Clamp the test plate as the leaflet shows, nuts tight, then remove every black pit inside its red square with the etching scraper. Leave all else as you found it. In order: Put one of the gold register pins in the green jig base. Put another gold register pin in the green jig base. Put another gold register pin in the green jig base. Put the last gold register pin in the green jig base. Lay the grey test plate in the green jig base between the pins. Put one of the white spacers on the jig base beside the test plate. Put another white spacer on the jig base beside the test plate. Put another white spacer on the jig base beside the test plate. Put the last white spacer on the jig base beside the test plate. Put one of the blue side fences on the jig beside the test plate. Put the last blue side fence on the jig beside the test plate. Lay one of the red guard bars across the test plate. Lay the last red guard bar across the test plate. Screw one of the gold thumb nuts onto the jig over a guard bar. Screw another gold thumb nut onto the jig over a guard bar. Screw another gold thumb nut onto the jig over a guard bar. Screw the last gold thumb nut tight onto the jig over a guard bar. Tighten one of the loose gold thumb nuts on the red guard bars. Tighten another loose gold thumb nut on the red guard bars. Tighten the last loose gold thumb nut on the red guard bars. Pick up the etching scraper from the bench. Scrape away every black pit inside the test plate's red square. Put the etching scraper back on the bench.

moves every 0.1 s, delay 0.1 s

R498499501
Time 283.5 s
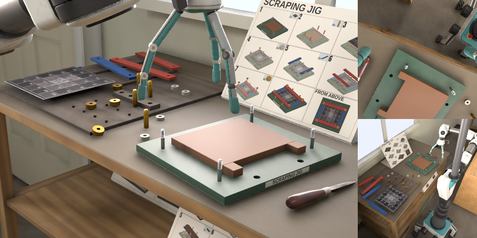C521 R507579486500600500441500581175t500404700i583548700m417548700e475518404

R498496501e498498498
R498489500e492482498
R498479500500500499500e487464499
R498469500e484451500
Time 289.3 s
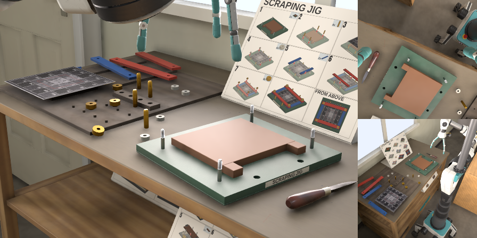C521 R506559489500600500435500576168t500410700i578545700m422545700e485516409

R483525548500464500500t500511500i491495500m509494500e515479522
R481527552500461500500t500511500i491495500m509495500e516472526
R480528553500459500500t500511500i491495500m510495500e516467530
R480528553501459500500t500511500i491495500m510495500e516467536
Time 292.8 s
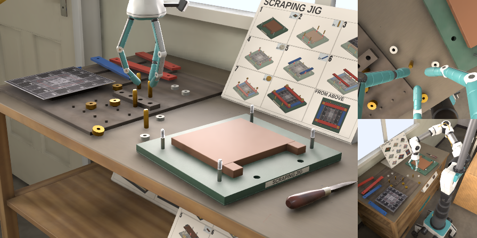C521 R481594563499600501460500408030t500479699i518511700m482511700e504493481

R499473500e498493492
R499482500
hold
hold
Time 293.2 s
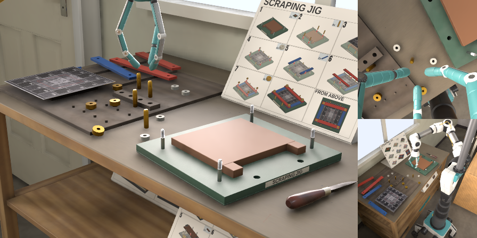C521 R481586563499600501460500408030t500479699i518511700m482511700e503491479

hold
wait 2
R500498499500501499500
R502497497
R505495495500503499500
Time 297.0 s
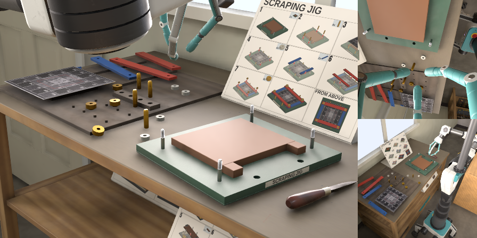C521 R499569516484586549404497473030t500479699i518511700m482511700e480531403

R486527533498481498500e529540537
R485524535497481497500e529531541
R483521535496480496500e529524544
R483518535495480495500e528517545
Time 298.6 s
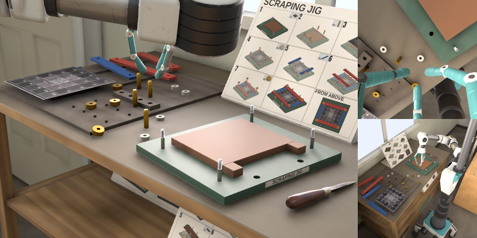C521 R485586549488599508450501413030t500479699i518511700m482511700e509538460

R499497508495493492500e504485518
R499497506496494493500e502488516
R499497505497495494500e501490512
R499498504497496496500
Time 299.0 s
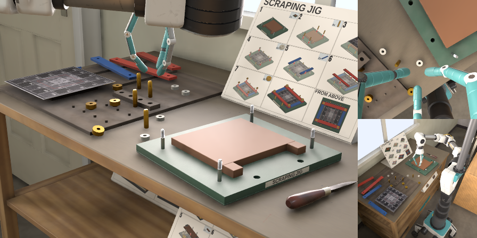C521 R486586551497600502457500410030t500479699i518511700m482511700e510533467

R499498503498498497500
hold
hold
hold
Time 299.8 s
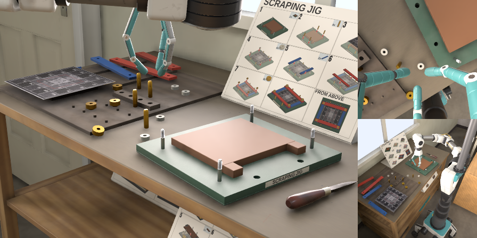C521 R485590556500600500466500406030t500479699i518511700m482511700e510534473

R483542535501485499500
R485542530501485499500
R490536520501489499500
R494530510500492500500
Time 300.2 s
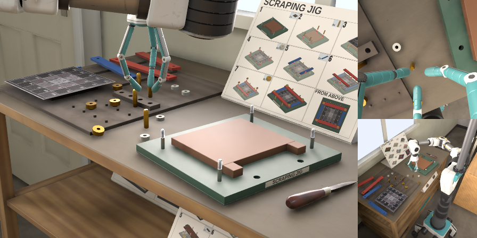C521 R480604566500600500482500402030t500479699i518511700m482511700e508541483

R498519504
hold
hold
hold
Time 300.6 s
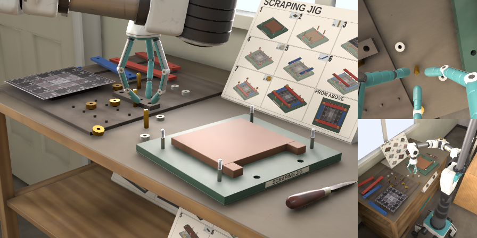C521 R480609567500600500485500401030t500479699i518511700m482511700e508543483

R498499500
hold
R498505501
R497515502
R497523502501500500500
R497524501
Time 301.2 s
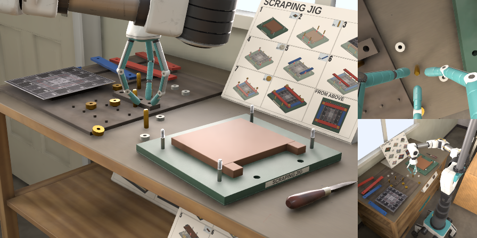C521 R480612567500600500485500401030t500479699i518511700m482511700e507545484

R498519500
hold
hold
R499501501
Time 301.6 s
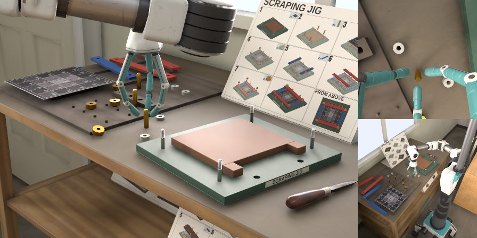C521 R479618567500600501485501401030t500479699i518511700m482511700e507547483

hold
hold
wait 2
Rt500505500i496497500m504497500
hold
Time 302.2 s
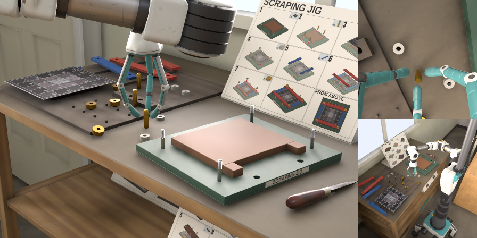C521 R480618567500600501485501401029t500479699i518511700m482511700e507547483

Rt500505500i496497500m504497500
Rt500505500i495498500m504497500
Rt500505500i495498500m504498500
Rt500505500i495498500m505498500
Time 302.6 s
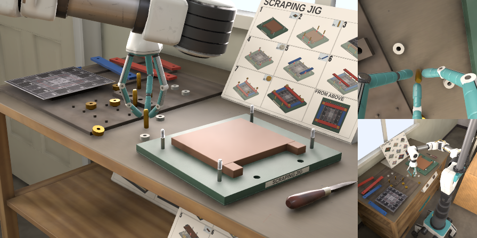C521 R480618567500600501485501401015t500486699i512507700m488507700e507547483

Rt500505500i496497500m505498500
R499496500t500505500i499500500m505497500
R498485500t500502499i497498498m503498498
R499470499t500505498i491495496m508495496
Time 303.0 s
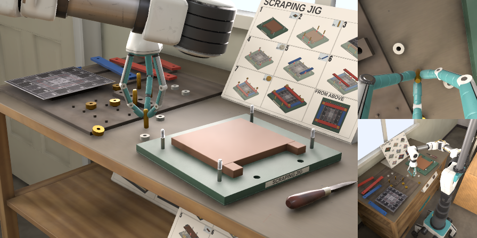C521 R480618567500600501485501401009t500491700i511506700m490506701e507547483

R503454496t500509496i485491494m513492494
R510445491t500510496i485492494m514492494
R525450481
R539462471m515492494
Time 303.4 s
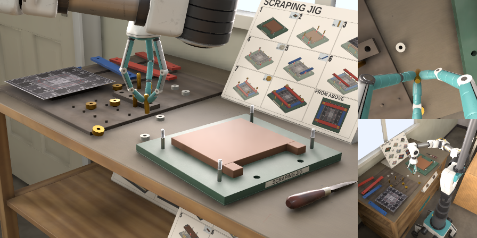C521 R481604566500600501485501401007t500491699i509505699m491505699e509540480

R549477463
R554487460
R556494459
R556497458
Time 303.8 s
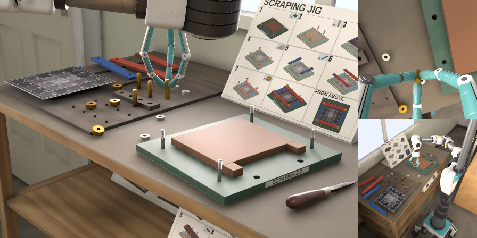C521 R497597555500600501485501401007t500491699i509505699m491505699e509536465

R556498458
R556499458499500499500e494492459
R556499458
R556499459
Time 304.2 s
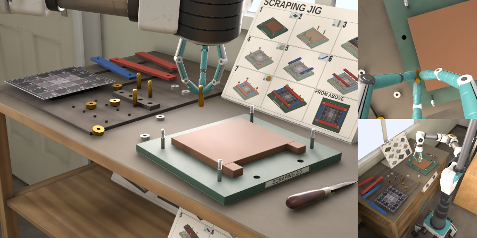C521 R516597541500600501485501401007t500491699i509505699m491505699e507534452

R556498459
R556499458
R556500458
R556502458
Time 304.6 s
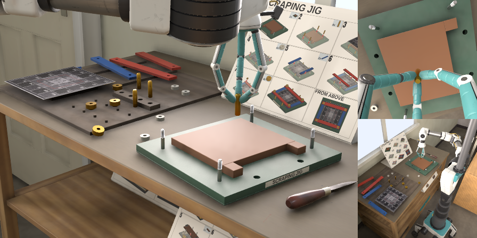C521 R535597528500600500485500401007t500491699i509505699m491505699e505533443

R556507459
R553514461
R545524467
R534531474
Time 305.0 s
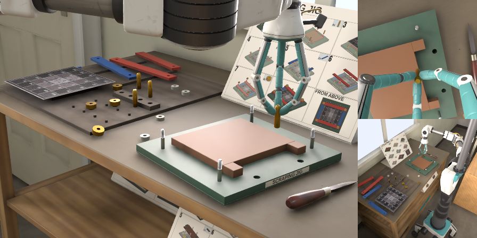C521 R553600514500600500485500401007t500491699i509505699m491505699e504534440

R520532484m515493494
R509527492
R502518498
hold
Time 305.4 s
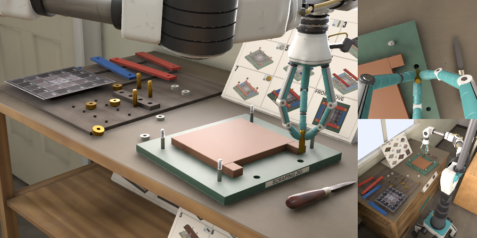C521 R560610509500600500485500401007t500491699i509505699m491506699e504537439

hold
hold
hold
R498499501
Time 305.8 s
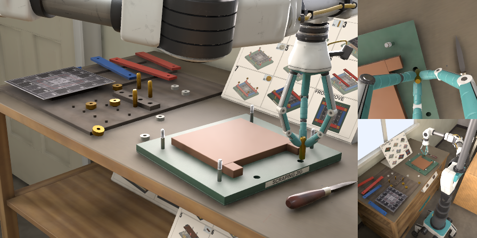C521 R560612509500600500485500401007t500491699i509505699m491506699e503537439

R498500503
R498501504
R498502504
R498502503
R498502501
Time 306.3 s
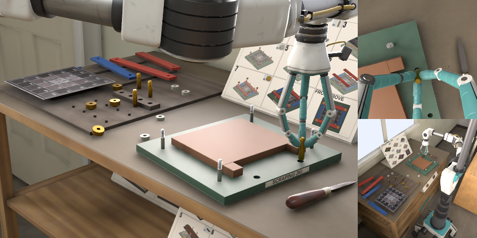C521 R560613510500600500485500401007t500491699i509505699m491506699e504537440

R498502501
R498503500
hold
hold
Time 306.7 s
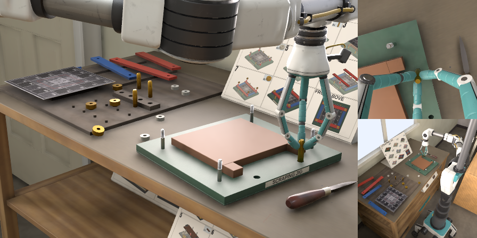C521 R560614510500600500485500401007t500491699i509505699m491506699e504538440

Ri486494495
hold
hold
R499503500
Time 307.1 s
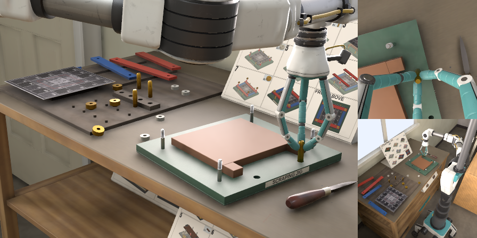C521 R560614510500600500485500401007t500492699i509506699m491506699e504538440

R499508500
R499508500
hold
hold
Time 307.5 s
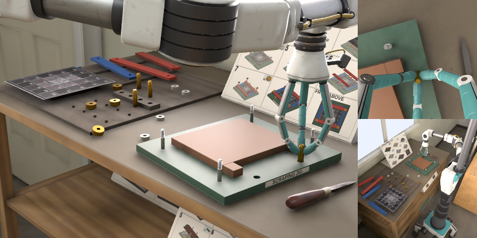C521 R560617510500600500485500401007t500492699i509506699m491506699e504539440

R498499500
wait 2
Rt500504498i493496497m508496497
Rt500500501i500500501m500500501
Rt500499500i501501500m499501500
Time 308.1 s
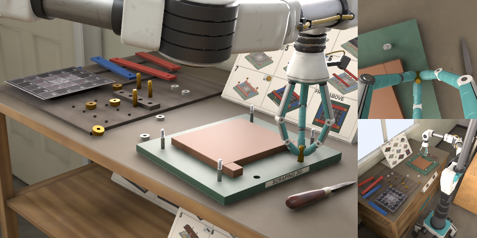C521 R560617510500600500485500401008t500491699i509506699m491506699e504539440

R498496501t500499500i501501500m499501500
R498484501t500498499i501501499m499501499
R495470503t500497500i502501500m498501500
R485461514t500491500i507504500m493504500
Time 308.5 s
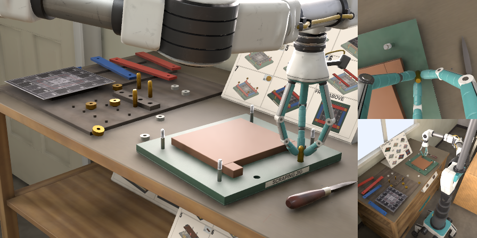C521 R560615510500600500485500401012t500489699i511507699m489507700e504538440

R472461527t500491501e503486505
R459471540i505502500e505491512
R452481547
R448491550t500499500i501500500
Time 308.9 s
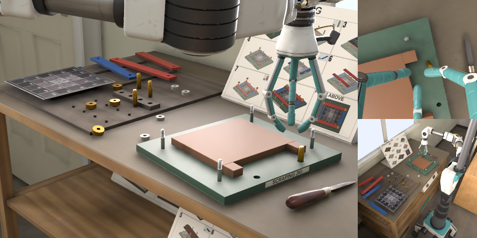C521 R552604519501600500485500401028t500480700i518511700m482511700e505534443

R447496551500500501500
R446498552
R446499552
R446499552
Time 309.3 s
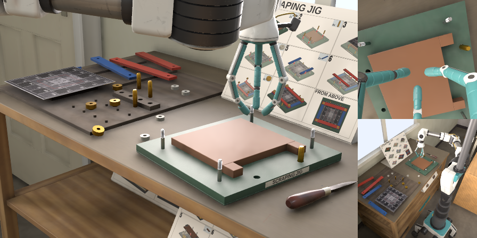C521 R535603535501600500485500401029t500479699i518511700m482511700e507536452

R447498552
R447498552
R447498552
R446499551
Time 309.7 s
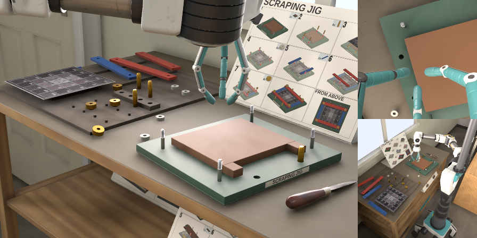C521 R518602552500600500485500401029t500479699i518511700m482511700e509538466

R446499551
R447499551
R447498552e495502554
R447498552e493500554
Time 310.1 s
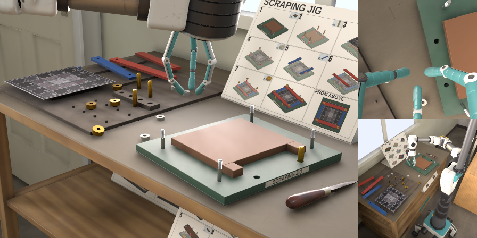C521 R502603568500600500485500401029t500479699i518511700m482511700e509539483

R447498552
R447499551
R447499550
R451500547
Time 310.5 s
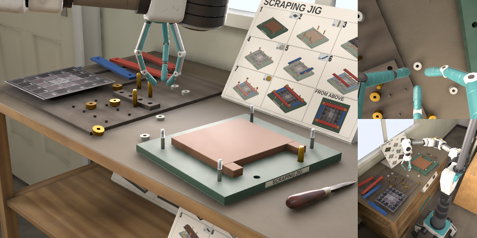C521 R485602585500600500485500401029t500479699i518511700m482511700e505539502

R456502542
R468508530
R480513518
R491512508
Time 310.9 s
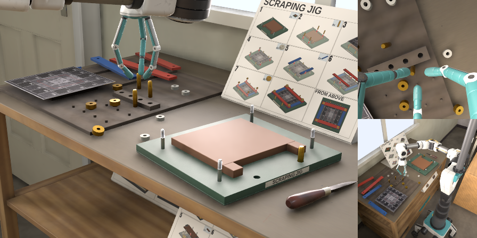C521 R472604598500600500485500401029t500479699i518511700m482511700e499540515

hold
hold
hold
R498499500
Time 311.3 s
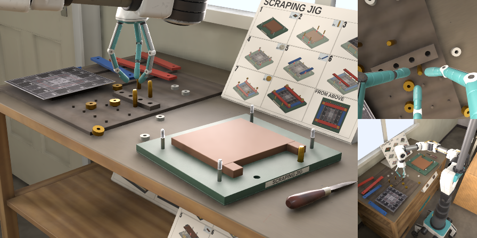C521 R471607599500600500485500401029t500479699i518511700m482511700e499541515

hold
R498505499
R498516497
R499524496
R499527496
R499521498
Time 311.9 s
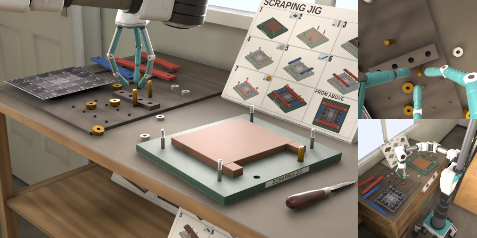C521 R471612598500600500485500401029t500479699i518511700m482511700e499544514

hold
hold
hold
hold
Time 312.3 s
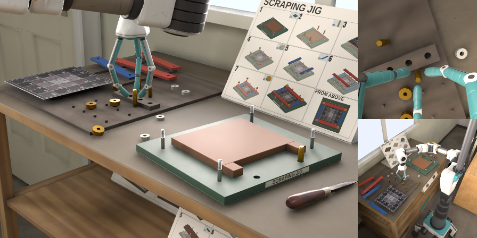C521 R471616598500600500485500401029t500479699i518511700m482511700e499546514

R499499500t500503500i497498500m503498500
Rt500505500i495497500m505497500
Rt500505500m505497500
Rt500505500i495497500m505497500
Rt500505500i495497500m505497500
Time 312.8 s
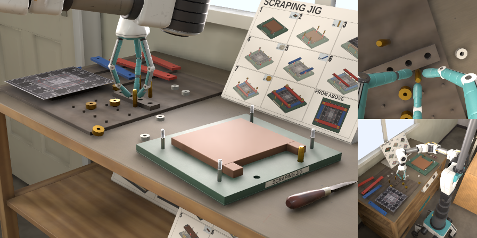C521 R471616598500600500485500401018t500484699i514508700m487508700e499546514

Rt500505500i495497500m505497500
Rt500505500i495497500m505497500
R499497500t500501500i499499499m501499499
R499485500t500504498i493496497m507496497
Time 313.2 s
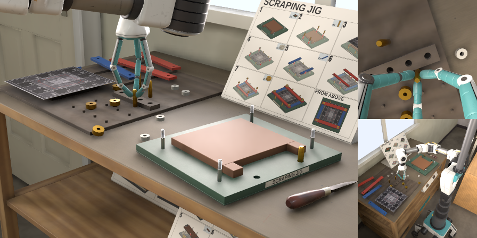C521 R471616598500600500485500401009t500489700i510506700m491506701e499546514

R499470499t500508496i488493494m512493494
R502454494t500511496i485492494m515491494
R507448485
R517455470
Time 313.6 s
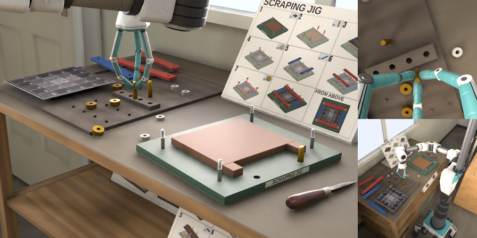C521 R471607597500600501485501401007t500490699i509505699m492505699e501540512

R526469456
R533483445
R536492440
R536496439
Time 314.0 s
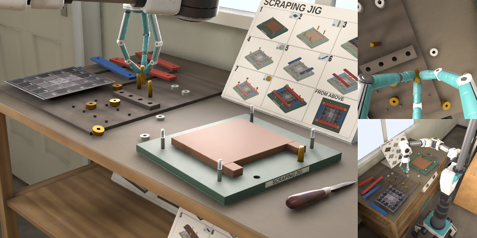C521 R480597584500600501485501401007t500490699i508505699m492505699e507537496

R536499439
R536499439
R536499439
R535499439
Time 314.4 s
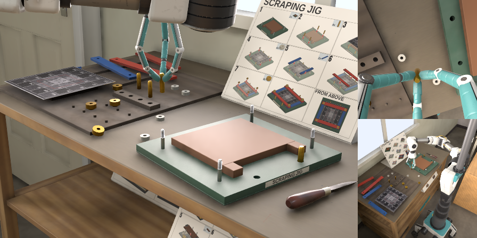C521 R492597564500600501485501401007t500490699i508505699m492505699e510536474

R535499440
R535499440
R536499440
R536498439
